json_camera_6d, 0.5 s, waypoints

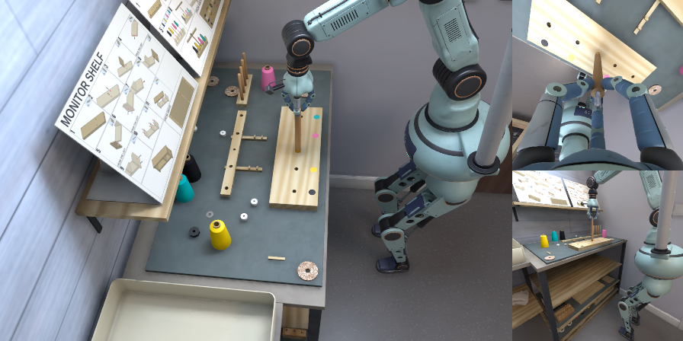R 126 -186 1337, 8 61 79, 11 -79 60, 13, tips 0 -14 146, 13 7 146, -13 7 146. Base. Camera 2053, -8 -61 -79
{"arm": {"position": [0.126, -0.186, 1.337], "rotation": [-0.991, -0.040, 0.126, 0.109, -0.791, 0.603], "gripper": 0.013, "thumb": [0.000, -0.014, 0.146], "index": [0.013, 0.007, 0.146], "middle": [-0.013, 0.007, 0.146]}, "base": [0.000, 0.000, 0.000]}

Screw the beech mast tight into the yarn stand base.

{"arm": {"position": [0.126, -0.186, 1.338], "rotation": [-0.468, -0.677, 0.567, 0.880, -0.413, 0.234], "gripper": 0.018, "thumb": [0.000, 0.011, 0.131], "index": [-0.019, -0.011, 0.121], "middle": [0.016, -0.010, 0.123]}, "base": [0.000, 0.000, 0.000]}
